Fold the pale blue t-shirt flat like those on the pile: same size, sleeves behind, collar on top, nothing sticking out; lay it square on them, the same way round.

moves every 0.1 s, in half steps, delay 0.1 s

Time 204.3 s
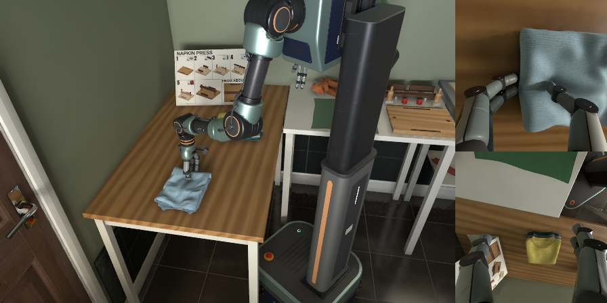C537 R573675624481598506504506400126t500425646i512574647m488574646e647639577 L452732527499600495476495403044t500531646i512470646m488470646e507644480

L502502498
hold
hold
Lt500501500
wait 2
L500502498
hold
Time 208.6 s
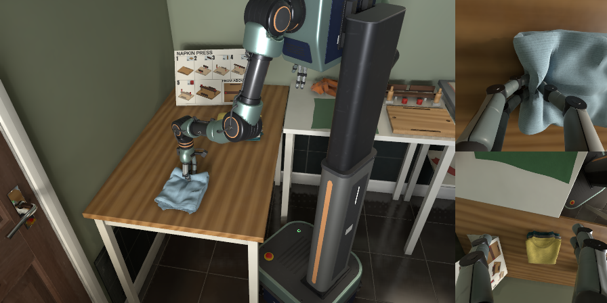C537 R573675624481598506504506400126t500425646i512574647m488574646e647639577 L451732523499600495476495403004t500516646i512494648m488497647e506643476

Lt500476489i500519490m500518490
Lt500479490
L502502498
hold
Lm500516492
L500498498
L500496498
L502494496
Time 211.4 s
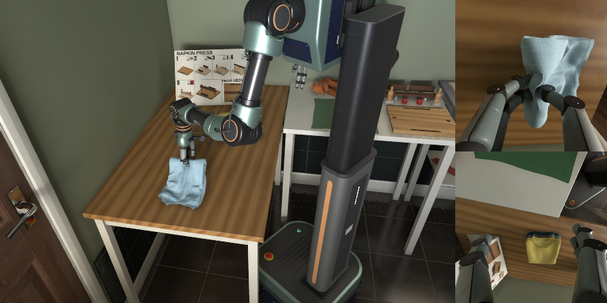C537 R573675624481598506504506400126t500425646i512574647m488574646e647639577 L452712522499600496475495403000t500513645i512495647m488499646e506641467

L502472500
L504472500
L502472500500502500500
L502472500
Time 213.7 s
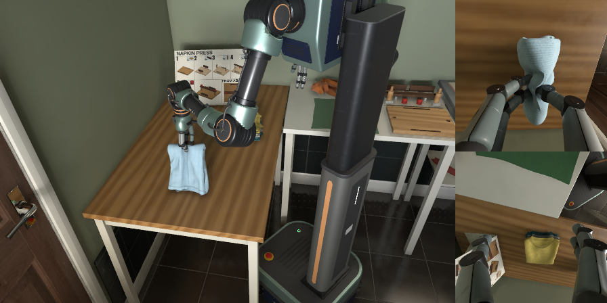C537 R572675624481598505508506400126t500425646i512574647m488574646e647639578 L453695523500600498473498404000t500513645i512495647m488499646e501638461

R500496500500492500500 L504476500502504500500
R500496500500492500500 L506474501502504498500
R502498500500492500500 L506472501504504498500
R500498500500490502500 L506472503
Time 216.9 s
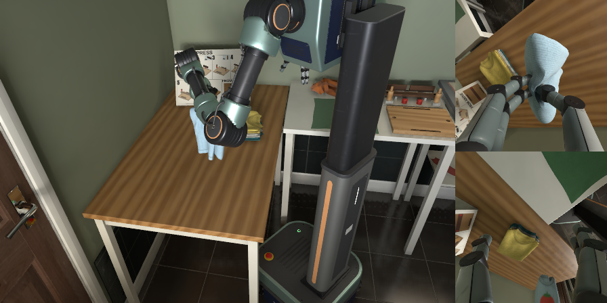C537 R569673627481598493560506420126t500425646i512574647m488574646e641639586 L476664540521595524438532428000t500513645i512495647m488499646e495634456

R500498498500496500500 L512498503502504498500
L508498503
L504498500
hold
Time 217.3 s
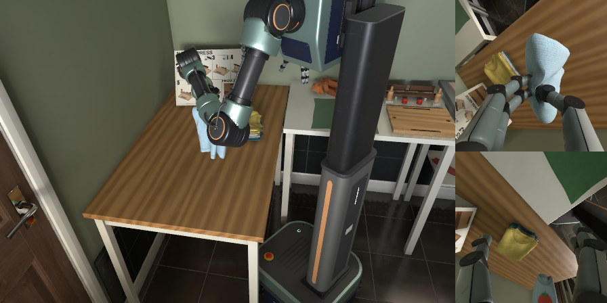C537 R569673627481598493562506422126t500425646i512574647m488574646e641639586 L478664541523594525437534430000t500513645i512495647m488499646e497635458

hold
hold
hold
hold
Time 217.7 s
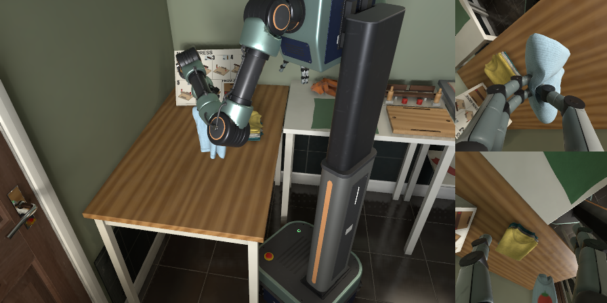C537 R569673627481598493562506422126t500425646i512574647m488574646e641639586 L478664541523594525437534430000t500513645i512495647m488499646e497635458

hold
hold
hold
B500500499
B500500494
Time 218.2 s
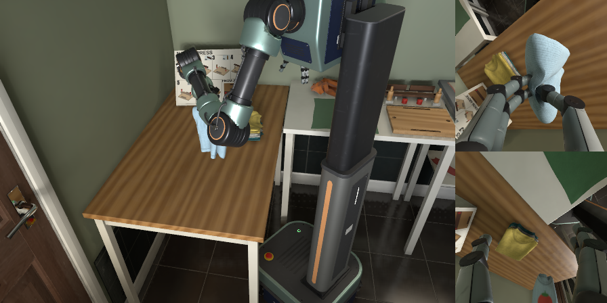C537 R569673627481598493562506422126t500425646i512574647m488574646e641639586 L478664541523594525437534430000t500513645i512495647m488499646e497635458

B500500484
B500499473
B499499463
B499499454
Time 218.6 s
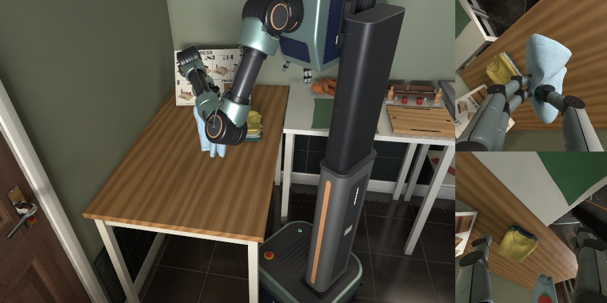C537 R573673627481598494558506419126t500425646i512574647m488574646e644639584 L479664545524594524434534433000t500513645i512495647m488499646e494635462

B499499444
B499499437
B499499429
B499499425
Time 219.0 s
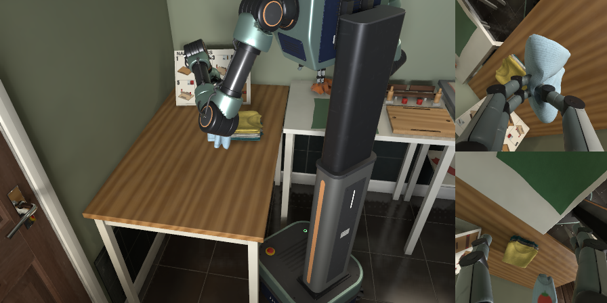C537 R591673627480598497545506411126t500425646i512574647m488574646e654639573 L486664560528594520425534444000t500513645i512495647m488499646e488635476

B499498419
B499498417
B499498414
B499499415
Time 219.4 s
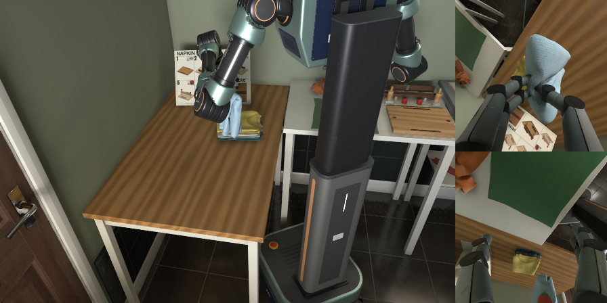C537 R617673622480598501524506403126t500425646i512574647m488574646e666639556 L499664581532594514414534462000t500513645i512495647m488499646e483635498

B498498416
B498498418
B499498424
B499499426
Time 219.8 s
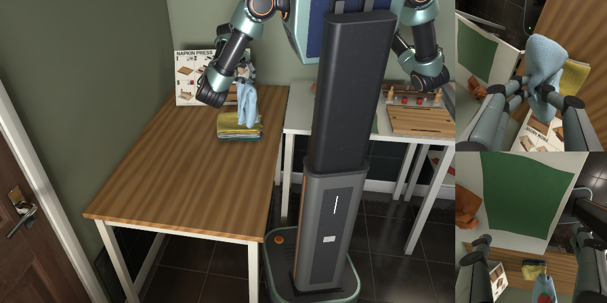C537 R642673611481598506501506400126t500425646i512574647m488574646e675639534 L518664598534594506408534483000t500513645i512495647m488499646e483635521

B499499434
B499499442
B500499451
B500499459
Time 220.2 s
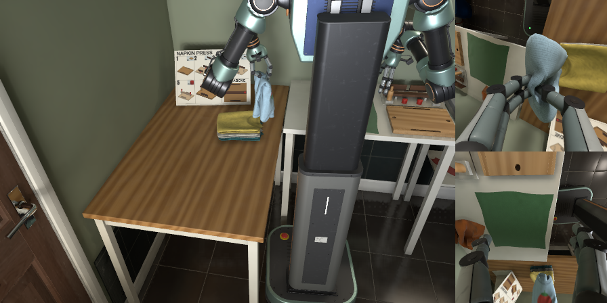C537 R661673597482598509481506402126t500425646i512574647m488574646e678639516 L537664609534594499406534502000t500513645i512495647m488499646e487635540

B499500468
B499500480
B500500490
hold
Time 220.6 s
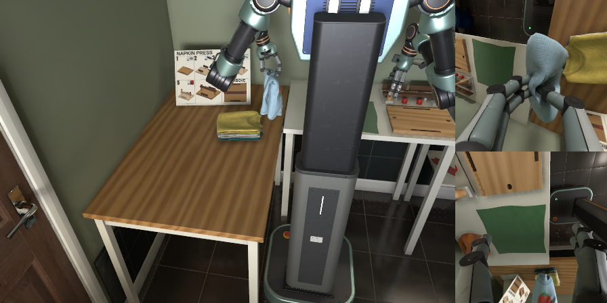C537 R669673589483598511472506404126t500425646i512574647m488574646e678639506 L547664613534594496407534511000t500513645i512495647m488499646e490635550

hold
hold
hold
hold
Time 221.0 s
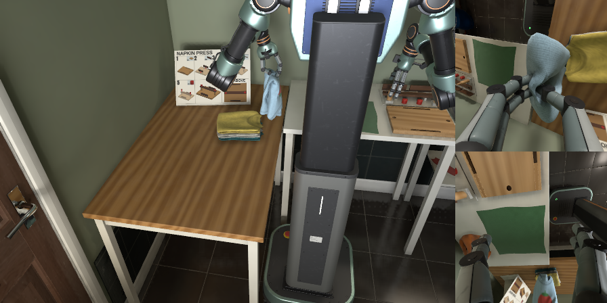C537 R669673589483598511472506404126t500425646i512574647m488574646e677639506 L547664613534594496407534511000t500513645i512495647m488499646e490635550

hold
hold
hold
hold
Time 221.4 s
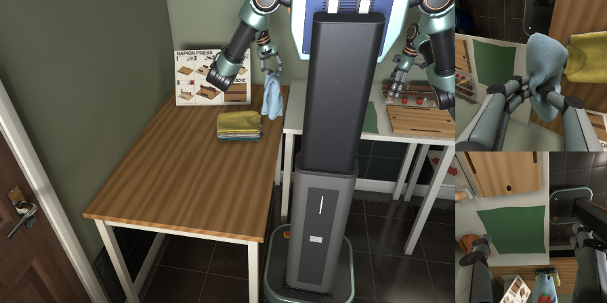C537 R669673589483598511472506404126t500425646i512574647m488574646e678639506 L547664613534594496407534511000t500513645i512495647m488499646e490635550

hold
hold
hold
hold
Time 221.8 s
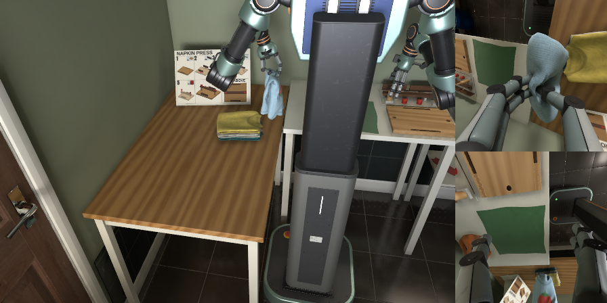C537 R669673589483598511472506404126t500425646i512574647m488574646e678639506 L547664613534594496407534511000t500513645i512496647m488499646e490635550

hold
hold
hold
hold
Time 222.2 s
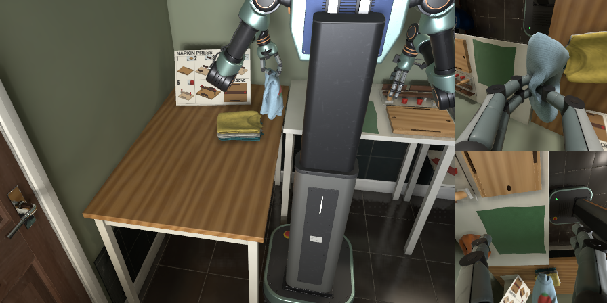C537 R669673589483598511472506404126t500425646i512574647m488574646e678639506 L547664613534594496407534511000t500513645i512496647m488499646e490635550

hold
hold
hold
hold
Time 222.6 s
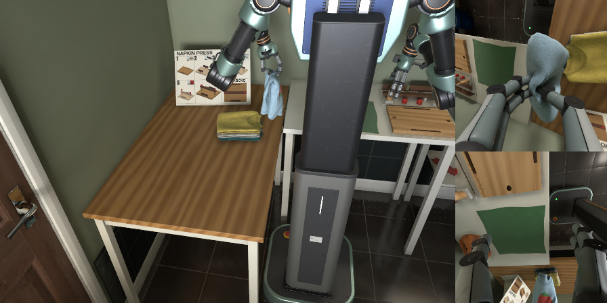C537 R669673589483598511472506404126t500425646i512574647m488574646e678639506 L547664613534594496407534511000t500513645i512496647m488499646e490635550

hold
hold
hold
L502502498500498500500
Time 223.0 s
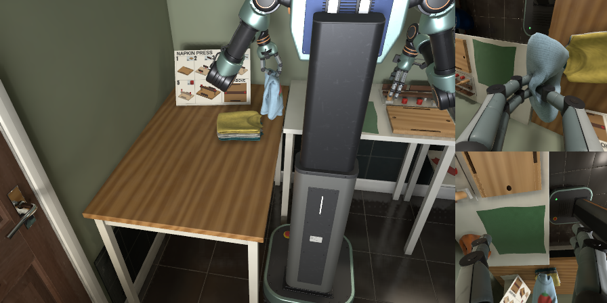C537 R669673589483598511472506404126t500425646i512574647m488574646e678639506 L547664613534594496407534511000t500513645i512496647m488499646e490635550

L504506498
L506510499500496500500
L504512500
L506512501500496500500
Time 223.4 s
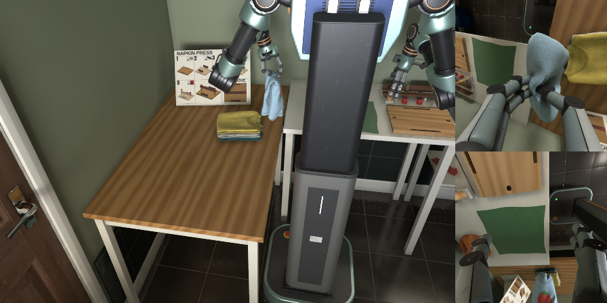C537 R669673589483598511472506404126t500425646i512574647m488574646e678639506 L548666613534594496407534509000t500513645i512496647m488499646e493637549

L504512500500496500500
L504514498502496500500
L504514498502494500500
L504514498500494500500
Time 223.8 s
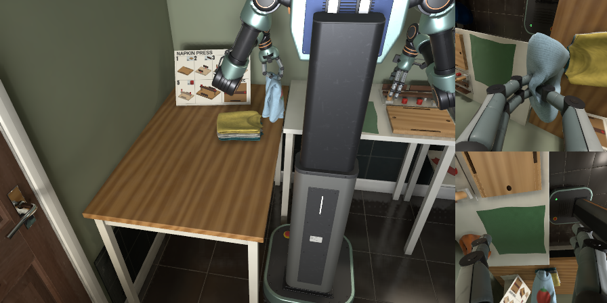C537 R669673589483598511472506404126t500425646i512574647m488574646e678639506 L549669614534594498406534507000t500513645i512496647m488499646e495638547

L504514500500494500500
L504516502
L504516500502496500500
L502516500500494500500
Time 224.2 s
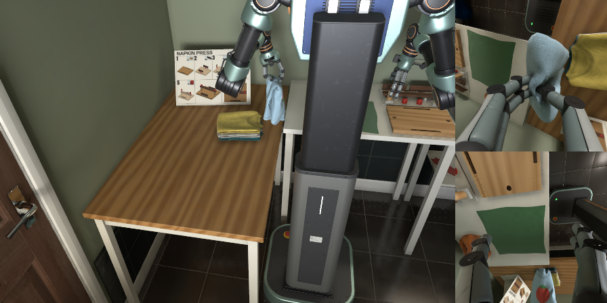C537 R669673589483598511472506404126t500425646i512574647m488574646e678639506 L549673614534594499406534503000t500513645i512496647m488499646e498639545

L500518498500494500500
L498518500
L500518500
L500518500
